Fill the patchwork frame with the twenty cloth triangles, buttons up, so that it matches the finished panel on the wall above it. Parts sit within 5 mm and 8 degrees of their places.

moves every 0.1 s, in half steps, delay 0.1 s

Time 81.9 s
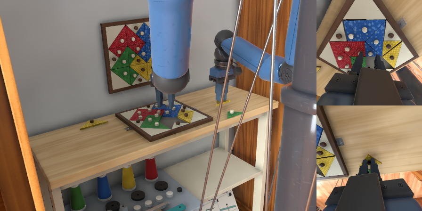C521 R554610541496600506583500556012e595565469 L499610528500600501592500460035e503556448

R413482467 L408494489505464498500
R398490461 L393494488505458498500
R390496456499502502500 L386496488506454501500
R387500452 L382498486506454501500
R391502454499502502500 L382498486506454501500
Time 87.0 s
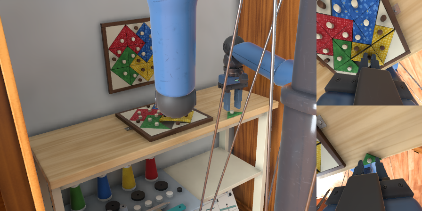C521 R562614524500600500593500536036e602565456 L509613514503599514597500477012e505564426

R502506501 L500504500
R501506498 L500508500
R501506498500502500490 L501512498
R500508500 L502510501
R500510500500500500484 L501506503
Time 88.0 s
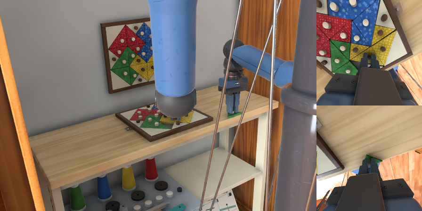C521 R562617525500600500593500536013e602565456 L509616514503599514597500477012e506564426

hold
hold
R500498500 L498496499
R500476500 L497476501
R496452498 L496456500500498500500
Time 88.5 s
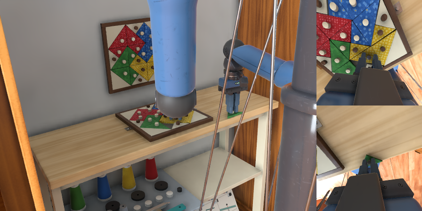C521 R562617525500600500593500536012e602565456 L509616514503599514597500477022e506564426

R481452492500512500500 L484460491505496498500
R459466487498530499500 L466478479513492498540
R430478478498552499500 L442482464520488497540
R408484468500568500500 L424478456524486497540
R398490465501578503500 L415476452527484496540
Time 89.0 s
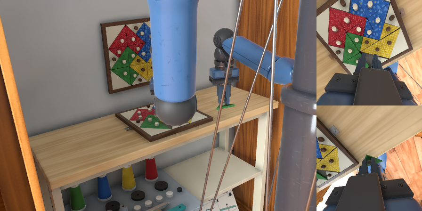C521 R551607521501600500600499507013e601565460 L499607509504597525599500485022e505565418

R394494465499580502500 L416474450527484496540
R392498464499582502500 L414474449528484499540
R390500463499584502500 L411474450527482501536
R390504463499584502500 L411472450527482501500
R392506464499582502500 L413472451527484501500
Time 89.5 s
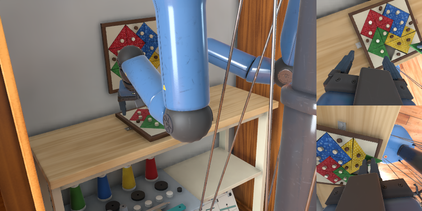C521 R521606511501600500576499436012e589565470 L475600495500587549600500500093e510565398

R407508470499572502500 L424476456524486502500
R428506477501554503500 L441482466519488503500
R456516485502534501500 L465490481510492503500
R482534495 L486496492504496502500
R497534501499504502500
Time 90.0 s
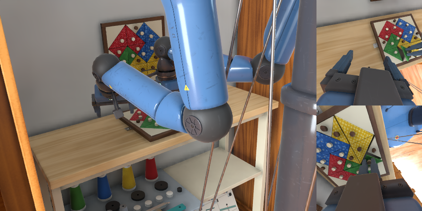C521 R502610505501600500536500407012e575562474 L459595486493577563599500511093e520563394

R502518501 L502500501500500500500
hold
L500500500
hold
hold
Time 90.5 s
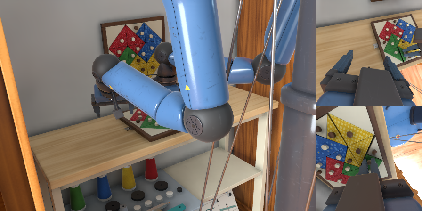C521 R502613505500600500535500406012e576562474 L459595486493577563599500511093e520563394

R499500502
R499504502
R500510500
R500512500
R501508498
R501504498
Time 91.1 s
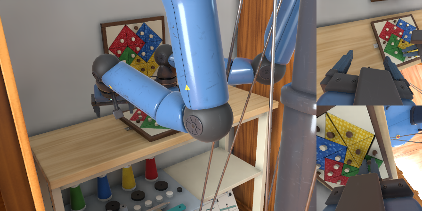C521 R502615505500600500535500406012e575562474 L459595486493577563599500511093e520563394

hold
R500500500500498500510
hold
hold
hold
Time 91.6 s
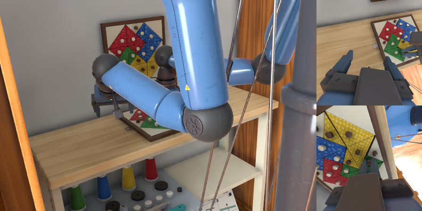C521 R502616505500600500536500407012e576562474 L459595486493577563599500511093e520563394

hold
hold
R502488501
R503464499500502500500
R507458504500492500500
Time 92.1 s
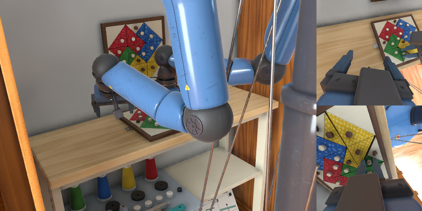C521 R502616505500600500536500407022e576562474 L459595486493577563599500511093e520563394

R516470513500476496500
R526478523504456493540
R536476535507438492540
R545470543507424490540
R549466549510416490540
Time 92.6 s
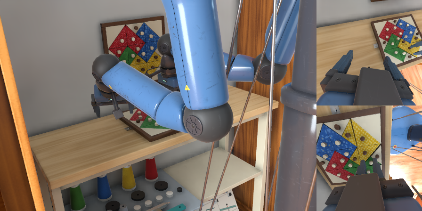C521 R508606510503600503563500422022e577563474 L459595486493577563599500511093e520563394

R548464551513410493540
R548464551515408494540
R548464551515408497536
R546464550514408499500
R543464551515408501500
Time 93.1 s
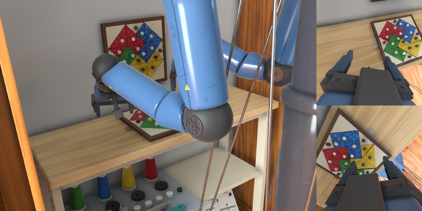C521 R521596524500598518600501494087e585564473 L459595486493577563599500511093e520563394

R543464551514408503500
R541466545513412505500
R537468541512418507500
R531472535510430507500
R523478524506448506500
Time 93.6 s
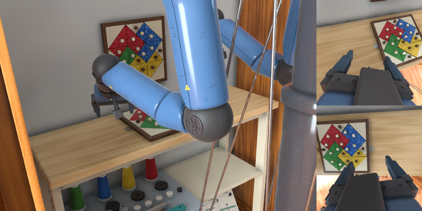C521 R532587536478595521571501571094e593565470 L459595486493577563599500511093e520563394

R515486515505468503500
R506496506502486501500
hold
R500500500
hold
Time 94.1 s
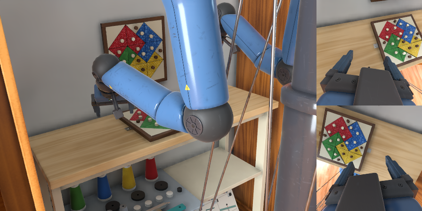C521 R536584540469594517549500587094e593565471 L459595486493577563599500511093e520563394

hold
hold
hold
hold
hold
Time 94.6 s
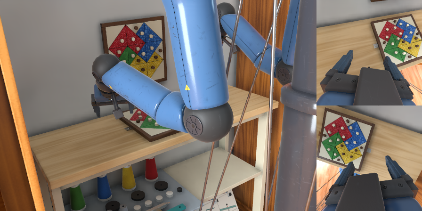C521 R536584540470594517550500587094e593565471 L459595486493577563599500511093e520563394

hold
hold
hold
hold
hold
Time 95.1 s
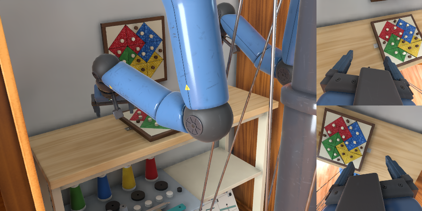C521 R536584540470594517550500587094e593565471 L459595486493577563599500511093e520563394

done
